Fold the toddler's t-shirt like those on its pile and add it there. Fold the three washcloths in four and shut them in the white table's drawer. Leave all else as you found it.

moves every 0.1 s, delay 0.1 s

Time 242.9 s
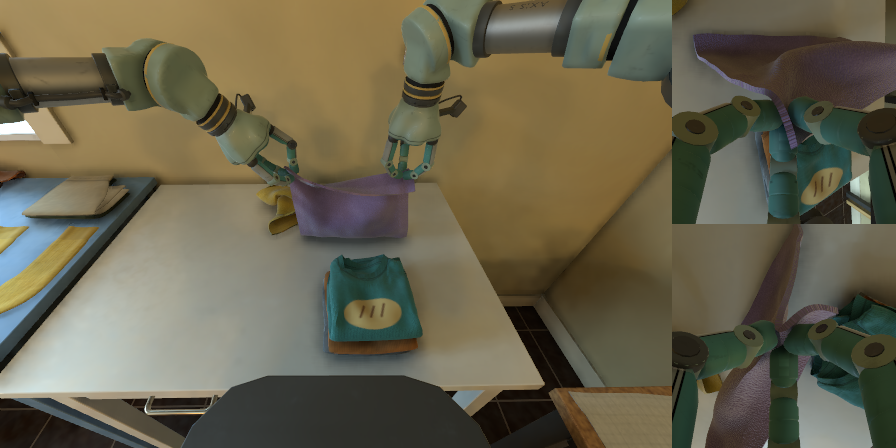C542 R531569365500599516489516402003t500488645i507504643m493504643e577506301 L474568363554579528570439537003t500511645i507495644m492495645e392518295 E500541

R499457493508503501500 L498457497499500502500
R499457492508503500500 L498456497500500502500
R499458491508502500500 L498456496500500502500
R499460492507502500500 L499459496499500502500
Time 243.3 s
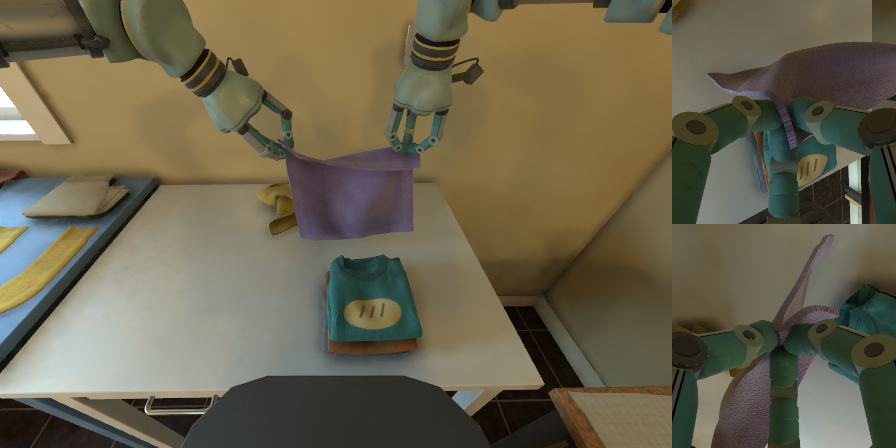C542 R531554363500597525485525404003t500488645i507504643m493504643e578499296 L472554362553580528571441538003t500511645i507495644m492495645e395510293 E500541

R499464493506502501500 L499463497
R500471495505502501500e495488490 L500471498
R500479496e495491493 L500479498500500501500
R500488497 L500488498
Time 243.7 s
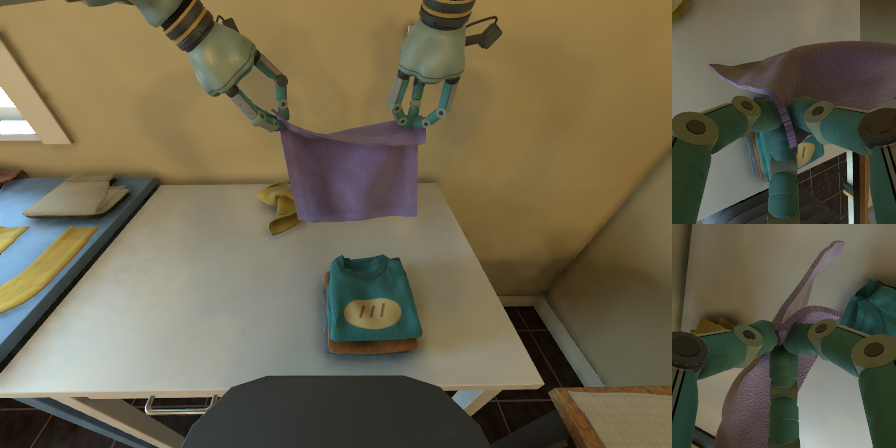C542 R530542362500595533483532407003t500488645i507504643m493504643e578493291 L472542362551582527572442538003t500511645i507495644m492495645e398505291 E500541

R500494498501500500500
L500498499
R501499499
hold
